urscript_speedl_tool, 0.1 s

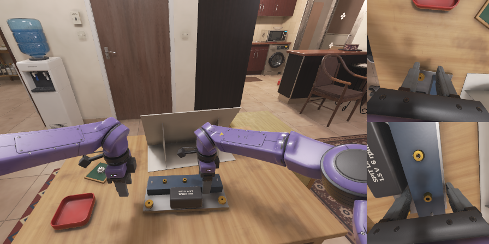R 80 522 441, 0 100 0, -6 0 100, 77. L -191 461 367, 0 100 0, -5 0 100, 37. Base. Camera 568, 0 50 86, 100 0 0

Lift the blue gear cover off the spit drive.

speedl(in_tool([-0.002, 0.002, 0.004, 0.00, 0.00, 0.00]), a=5) # right
rq_move(154) # right
speedl(in_tool([0.000, 0.000, 0.000, 0.00, 0.00, 0.00]), a=5) # left
rq_move(154) # left
set_base([0.000, 0.000, 0.00])
